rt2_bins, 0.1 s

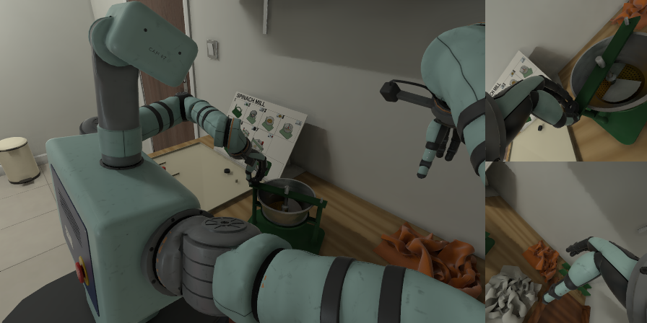R 442 -347 396, 0 0 -100, 100 0 0, 81, tips 13 -10 103, 18 89 104, 3 89 105. L 415 54 175, 0 0 -100, -100 -8 0, 21, tips 13 -19 104, 18 -54 105, 4 -52 106. Base. Camera -69 -441 629, 57 65 -50, 75 -66 0

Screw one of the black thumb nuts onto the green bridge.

0 128 128 128 128 128 128 0 128 128 128 128 128 128 128 128 128 128 128 128 128 128 125 199 128 126 128 128 130 128 128 127 128 128 128 128
